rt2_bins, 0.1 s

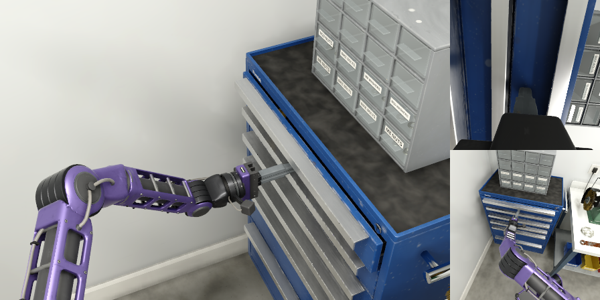R 767 -136 109, 71 -70 0, 0 0 100, 0. Camera -192 -399 1060, 68 31 -67, 38 -92 -3

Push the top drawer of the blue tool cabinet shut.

0 131 125 128 128 128 128 254
